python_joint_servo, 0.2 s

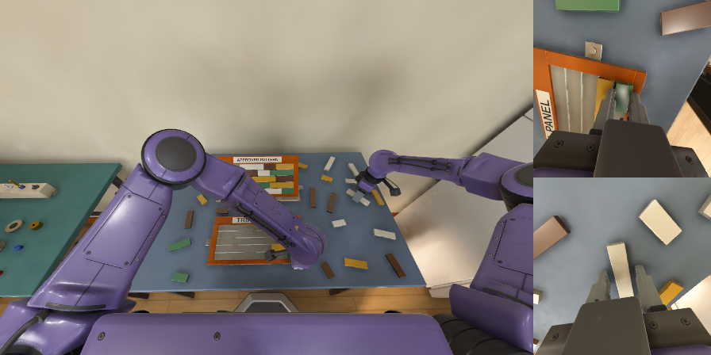R joints 113 46 27 81 -45 -59 -14, 539 -396 20, 0 0 -100, 71 -70 0, 40. L joints 107 -12 58 108 -74 -65 47, 295 -93 28, 15 1 -99, -99 -2 -15, 22. Torso joints 816. Base. Head 0 52. Camera 126 1 665, 62 0 -79, 0 -100 0
right.servo_j([1.978, 0.797, 0.472, 1.422, -0.782, -1.025, -0.247])
right.gripper.move(0.040)
left.servo_j([1.870, -0.210, 1.017, 1.889, -1.292, -1.142, 0.822])
left.gripper.move(0.022)
torso.move(0.816)
base.move(0.000, 0.000, 0.000)
head.move(0.001, 0.902)

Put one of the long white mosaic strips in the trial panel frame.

right.servo_j([1.977, 0.799, 0.473, 1.422, -0.782, -1.024, -0.250])
left.servo_j([1.868, -0.215, 1.019, 1.883, -1.289, -1.142, 0.819])
left.gripper.move(0.014)
